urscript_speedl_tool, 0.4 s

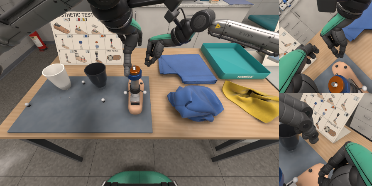R 33 277 391, -41 89 -23, -49 0 87, 0, tips 15 37 123, 18 48 125, 6 44 68, -10 41 61, -21 40 55. L -18 206 306, 1 100 -1, -17 -1 -98, 96, tips 14 35 108, 21 -128 108, 4 -123 111, -14 -118 112, -30 -111 97. Base. Head 0 42. Camera 1267, 0 77 64, 100 0 0

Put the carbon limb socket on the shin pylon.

speedl(in_tool([0.000, 0.000, 0.000, 0.00, 0.00, 0.00]), a=5) # right
rq_move(255) # right
set_thumb([0.000, 0.000, 0.000]) # right
set_index([0.000, 0.000, 0.000]) # right
set_middle([0.000, 0.000, 0.000]) # right
set_ring([0.000, 0.000, 0.000]) # right
set_little([0.000, 0.000, 0.000]) # right
speedl(in_tool([-0.020, -0.008, 0.008, 0.00, 0.00, -0.01]), a=5) # left
rq_move(0) # left
set_thumb([0.003, -0.019, 0.016]) # left
set_index([0.000, 0.019, 0.017]) # left
set_middle([0.000, 0.015, 0.017]) # left
set_ring([0.002, 0.015, 0.014]) # left
set_little([0.011, 0.020, 0.020]) # left
set_base([0.000, 0.000, 0.000])
set_head([0.00, 0.00])
